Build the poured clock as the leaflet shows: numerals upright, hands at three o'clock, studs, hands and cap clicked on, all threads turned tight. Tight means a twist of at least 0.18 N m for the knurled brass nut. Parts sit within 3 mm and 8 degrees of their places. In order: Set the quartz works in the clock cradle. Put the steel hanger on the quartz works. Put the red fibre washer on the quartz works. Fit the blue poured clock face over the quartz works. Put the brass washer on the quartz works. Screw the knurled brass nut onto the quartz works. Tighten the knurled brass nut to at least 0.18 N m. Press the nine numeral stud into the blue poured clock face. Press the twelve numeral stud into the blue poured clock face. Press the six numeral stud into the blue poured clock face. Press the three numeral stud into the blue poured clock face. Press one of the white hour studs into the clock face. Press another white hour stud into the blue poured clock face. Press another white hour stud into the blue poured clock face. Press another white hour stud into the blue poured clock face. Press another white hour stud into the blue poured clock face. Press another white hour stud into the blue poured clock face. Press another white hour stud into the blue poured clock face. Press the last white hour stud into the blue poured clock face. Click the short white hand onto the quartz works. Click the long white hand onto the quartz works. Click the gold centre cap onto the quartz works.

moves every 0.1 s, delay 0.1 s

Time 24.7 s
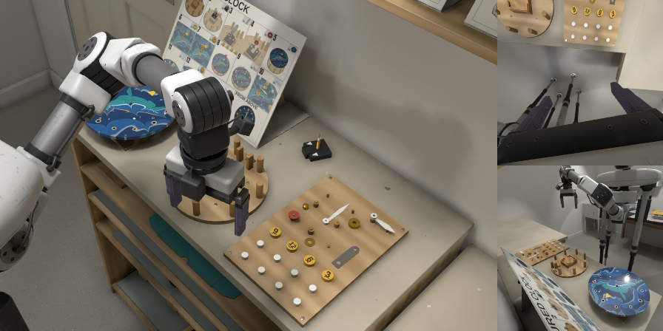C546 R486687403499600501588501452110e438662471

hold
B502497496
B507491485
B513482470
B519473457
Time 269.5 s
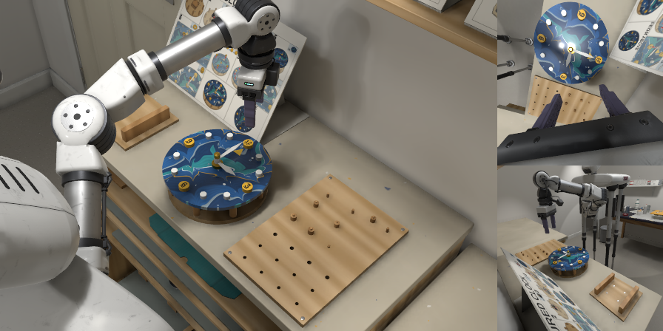C546 R505700483500600500522500598070e434667434

hold
hold
hold
hold
hold
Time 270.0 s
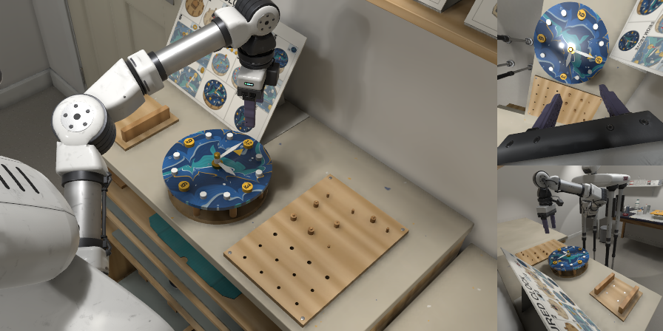C546 R505700483500600500522500598070e434667434

done
